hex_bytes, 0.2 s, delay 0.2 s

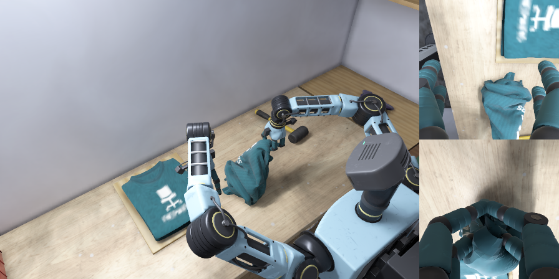R 212 959 915, -6 99 10, 44 11 -89, 0, tips 19 -7 128, 19 3 127, -19 9 129, -19 -9 129. L -62 858 664, 0 100 -1, -55 1 83, 112, tips 19 66 131, 19 -66 131, -19 -66 131, -19 66 131. Base. Camera 2049, -3 71 71, 100 5 0

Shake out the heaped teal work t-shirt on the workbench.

7A07A96618877EF7E3FFF800800800800800800800800800800800800800800800800800800000800800800800800800800800800800800800800800800
